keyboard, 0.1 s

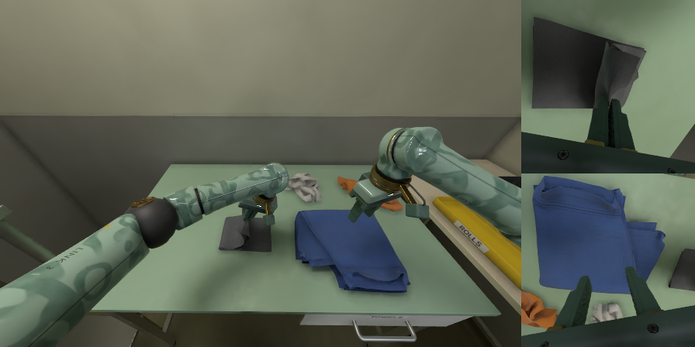R 266 369 296, -3 100 8, -94 0 -34, 44. L -45 486 377, -39 92 9, -92 -39 -2, 3. Base. Head 0 38. Camera 1389, 0 62 79, 100 0 0

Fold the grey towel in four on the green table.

L> d8 f11
